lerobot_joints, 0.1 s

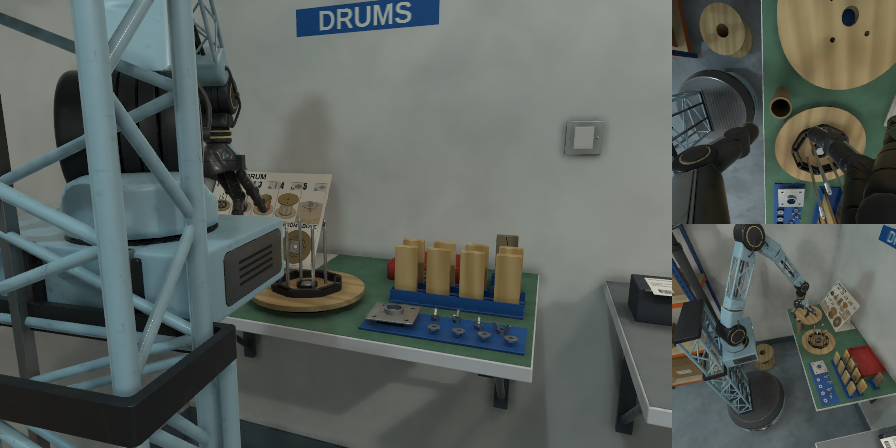R joints -33 27 -13 120 10 35 19, 573 208 1019, 0 0 -100, 99 -10 0, 64, tips 0 -45 176, 30 125 157, 0 42 178, -30 125 157. Torso joints 583. Base. Camera -392 -372 1231, 93 30 -20, 30 -95 -1
{"j1.pos": -33.0, "j2.pos": 26.6, "j3.pos": -13.1, "j4.pos": 119.5, "j5.pos": 9.9, "j6.pos": 34.9, "j7.pos": 19.1, "grip.pos": 42, "thumb_x.pos": 0.0, "thumb_y.pos": -45.3, "thumb_z.pos": 175.9, "index_x.pos": 30.3, "index_y.pos": 124.9, "index_z.pos": 156.7, "middle_x.pos": 0.0, "middle_y.pos": 41.9, "middle_z.pos": 178.0, "ring_x.pos": -30.3, "ring_y.pos": 124.9, "ring_z.pos": 156.7, "t1.pos": 582.5, "forward.pos": 0.0, "left.pos": 0.0, "turn_left.pos": 0.0}

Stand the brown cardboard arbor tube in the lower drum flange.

{"j1.pos": -33.2, "j2.pos": 26.0, "j3.pos": -13.3, "j4.pos": 119.4, "j5.pos": 9.7, "j6.pos": 35.7, "j7.pos": 19.3, "grip.pos": 42, "thumb_x.pos": 0.0, "thumb_y.pos": -44.9, "thumb_z.pos": 175.9, "index_x.pos": 30.3, "index_y.pos": 125.2, "index_z.pos": 156.2, "middle_x.pos": 0.0, "middle_y.pos": 42.3, "middle_z.pos": 178.0, "ring_x.pos": -30.3, "ring_y.pos": 125.2, "ring_z.pos": 156.2, "t1.pos": 564.8, "forward.pos": -0.1, "left.pos": 0.0, "turn_left.pos": 0.0}
